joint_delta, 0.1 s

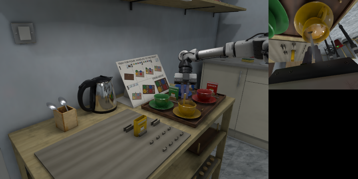R joints 54 96 -106 77 -50 95 58, 720 -101 122, -44 37 -82, -64 -77 0, 10. Torso joints 676. Base. Camera 114 521 461, 83 -45 -34, -48 -88 -1

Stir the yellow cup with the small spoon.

R538508501563500480517490 B500500500
